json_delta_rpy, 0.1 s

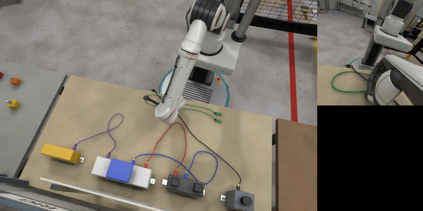R 460 -119 817, -7 -25 -97, -97 26 0, 0, tips 25 56 153, 27 75 155, 9 64 89, -14 61 79, -31 59 72. Base. Camera 949 29 1875, -40 -16 -90, -35 94 -1

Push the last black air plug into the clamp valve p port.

{"arm": {"position": {"x": 0.2, "y": -0.1, "z": 8.9}, "thumb": {"thumb_x": -0.5, "thumb_y": -2.2, "thumb_z": 1.6}, "index": {"index_x": -0.5, "index_y": 2.1, "index_z": 1.7}}}
